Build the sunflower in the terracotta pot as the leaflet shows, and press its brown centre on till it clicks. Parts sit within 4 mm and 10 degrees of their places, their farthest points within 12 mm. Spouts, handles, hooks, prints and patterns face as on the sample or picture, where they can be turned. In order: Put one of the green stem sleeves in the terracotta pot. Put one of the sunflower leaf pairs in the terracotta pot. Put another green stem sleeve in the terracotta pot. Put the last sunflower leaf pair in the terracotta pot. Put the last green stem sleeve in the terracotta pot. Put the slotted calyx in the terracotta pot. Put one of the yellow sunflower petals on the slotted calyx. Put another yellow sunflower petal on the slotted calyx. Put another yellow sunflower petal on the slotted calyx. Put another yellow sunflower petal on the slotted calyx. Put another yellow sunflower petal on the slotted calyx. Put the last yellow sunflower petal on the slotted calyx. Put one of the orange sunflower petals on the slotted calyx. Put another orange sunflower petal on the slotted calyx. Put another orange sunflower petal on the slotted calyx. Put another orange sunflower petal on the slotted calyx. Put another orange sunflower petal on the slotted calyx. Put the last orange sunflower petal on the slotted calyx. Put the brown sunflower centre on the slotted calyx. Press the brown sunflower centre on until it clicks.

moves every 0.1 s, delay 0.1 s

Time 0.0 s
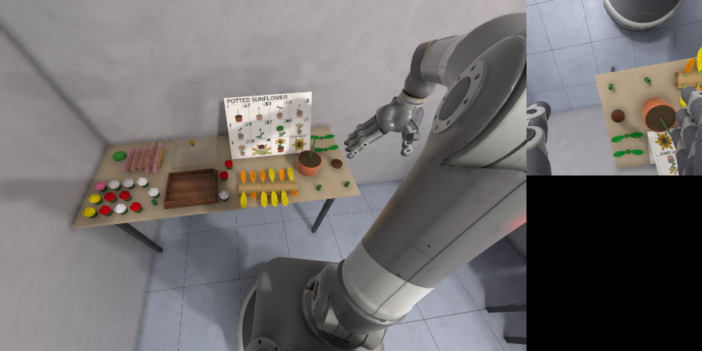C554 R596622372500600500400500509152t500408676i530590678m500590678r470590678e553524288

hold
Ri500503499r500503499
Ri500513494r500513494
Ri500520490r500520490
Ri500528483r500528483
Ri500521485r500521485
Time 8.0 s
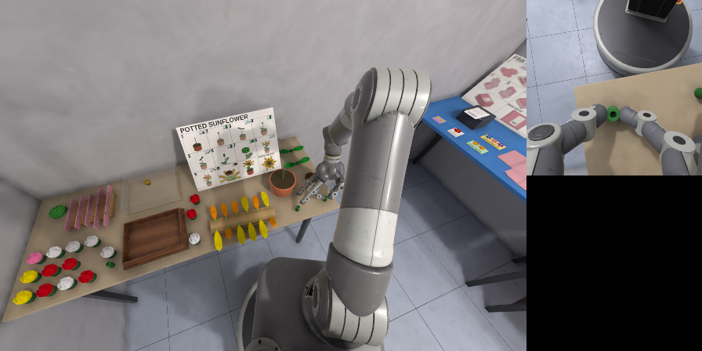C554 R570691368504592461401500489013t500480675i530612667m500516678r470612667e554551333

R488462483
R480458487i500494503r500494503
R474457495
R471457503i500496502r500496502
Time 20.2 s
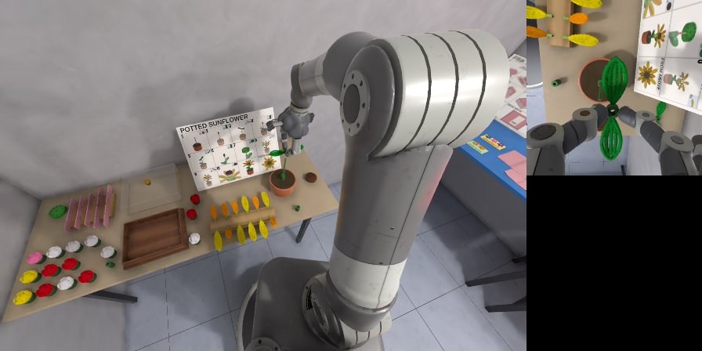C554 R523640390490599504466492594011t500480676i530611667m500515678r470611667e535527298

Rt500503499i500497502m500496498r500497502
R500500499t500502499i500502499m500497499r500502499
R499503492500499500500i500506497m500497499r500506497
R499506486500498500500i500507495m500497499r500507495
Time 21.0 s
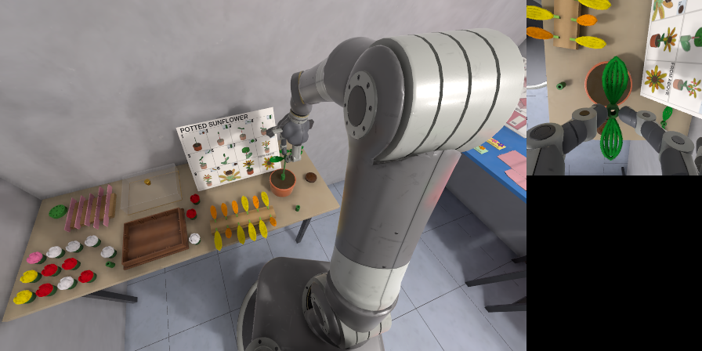C554 R523644385490599504465493593013t500479676i530618663m500516678r470618663e535527296

R500523499i500503497r500503497
R500529500i500503497r500503497e493506514
R500531500
R500531500
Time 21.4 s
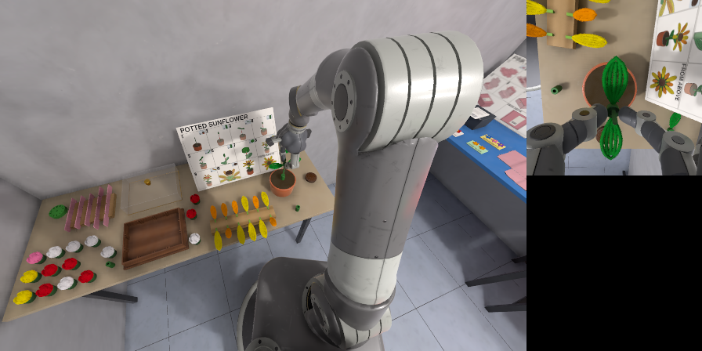C554 R523655385490599503465493593013t500479676i530618663m500516678r470618663e533529301

R500530500i500505496r500505496
R500528500
R500522500
R500514500
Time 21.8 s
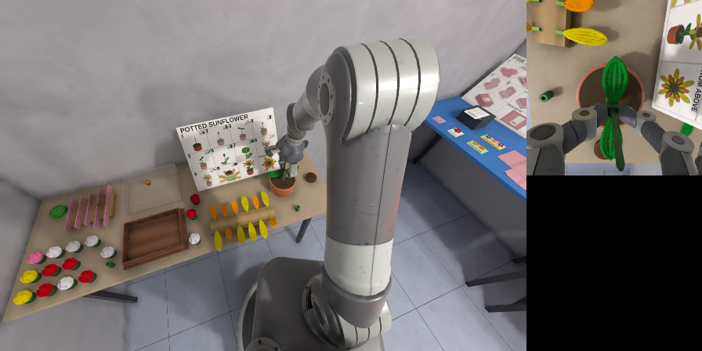C554 R523668385490599503465493593013t500479676i530621660m500516678r470621660e532533308

R500506500
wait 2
Rt500501500m500499500
Rt500500499m500499500
Rt500498500m500502500
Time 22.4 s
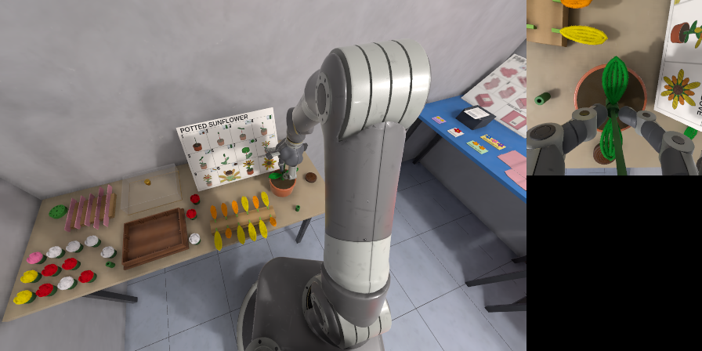C554 R523671385490599504465493593013t500479676i530622659m500516678r470622659e531534311

Rt500497500m500503500
Rt500496500m500504500
Rt500493500m500508500
Rt500495500i500501499m500507500r500501499
Ri500502498r500502498
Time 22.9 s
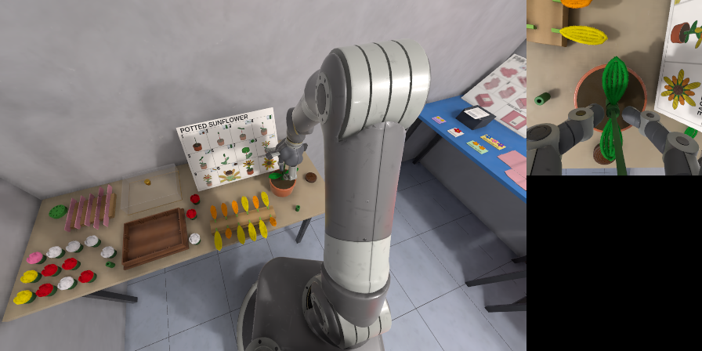C554 R523671385490599504465493593024t500474676i530622659m500522678r470622659e531534311

hold
Ri500503497r500503497
R501493500
R501483500
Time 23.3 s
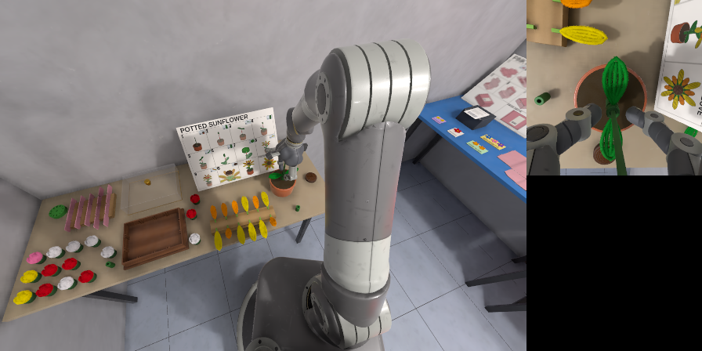C554 R523670385490599503465493593030t500472676i530622660m500525678r470622660e531534311

R500471500i500504496r500504496
R499462500
R500458500
R501458499
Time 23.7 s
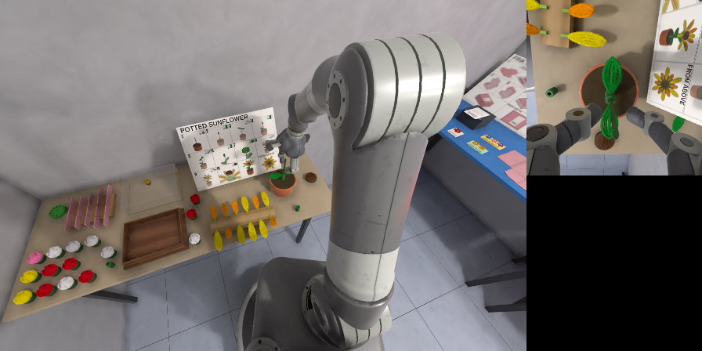C554 R523657385490599504465493593030t500472676i530622659m500525678r470622659e533530304

R504460498500502500500r500503497
R509465494499505499500
R516478487499510499500
R523496482499515499500
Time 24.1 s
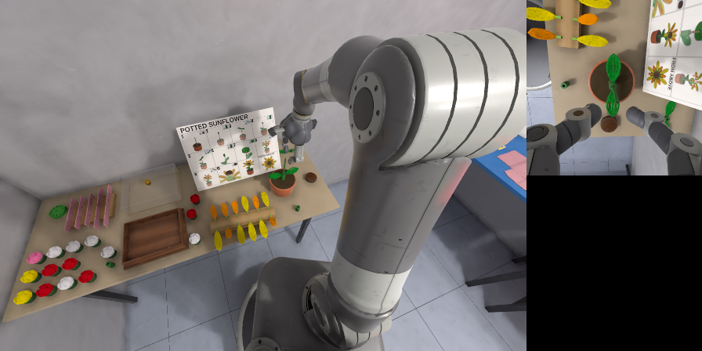C554 R526640383490599505470493595030t500472676i530622659m500525678r470621660e536526294

R528511478499517498500
R528520478498518498500
R526527477498518498500
R524533477498518498500
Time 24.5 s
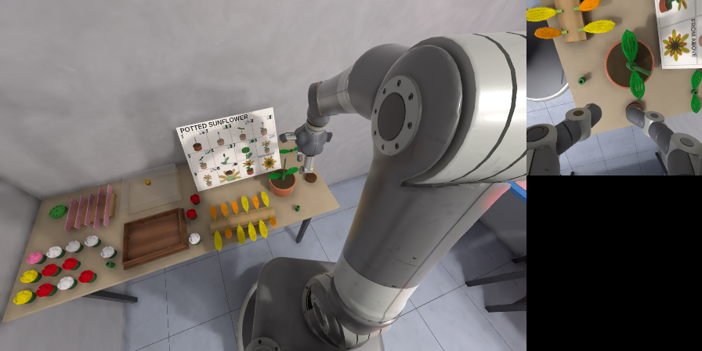C554 R536644375493600505493495600030t500472676i530622659m500525678r470621660e539524287

R522538476498517498500r500503497
R519541476498517498500
R511540477499518498500
R501536478499518498500r500503497
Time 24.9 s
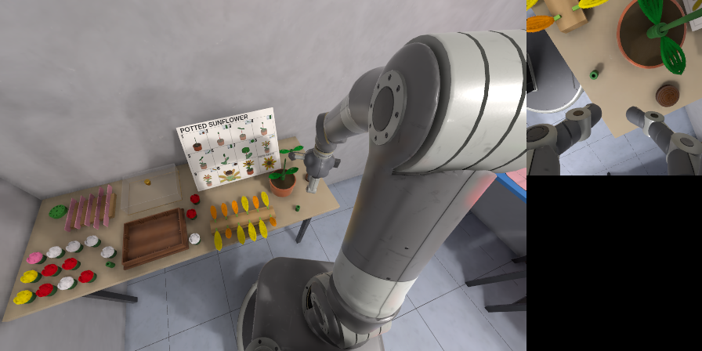C554 R547663363498600503523498597030t500472676i530622660m500525678r470620661e539525290

R489531481498517499500
R478526486498516499500e482506513
R477524491499513499500r500503497
R485522496500508499500
